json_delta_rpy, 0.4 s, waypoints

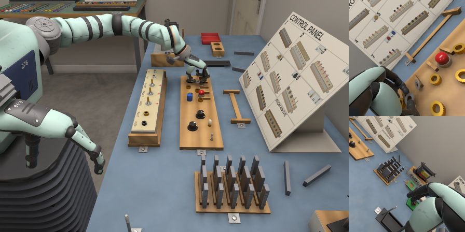R 397 -330 196, -1 0 -100, 100 0 -1, 81, tips 13 -10 103, 18 89 104, 3 90 105. L 640 263 9, 6 1 -100, -100 1 -6, 7, tips 14 -24 91, 15 -51 92, 6 -37 54. Base. Camera 563 -573 457, -2 81 -59, 100 1 -1

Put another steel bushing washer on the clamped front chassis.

{"right": {"position": {"x": 0.2, "y": 0.0, "z": -0.3}}, "left": {"position": {"x": -47.8, "y": -5.6, "z": 40.9}, "rotation": {"roll": 0.2, "pitch": 1.0, "yaw": -11.8}, "grip": 0.00, "thumb": {"thumb_x": -0.1, "thumb_y": -3.4, "thumb_z": -1.7}, "index": {"index_x": 0.9, "index_y": 5.1, "index_z": -2.3}, "middle": {"middle_x": 0.0, "middle_y": 0.0, "middle_z": -0.1}}, "base": {"forward": 0.1, "left": 0.0, "turn_left": 0.0}}
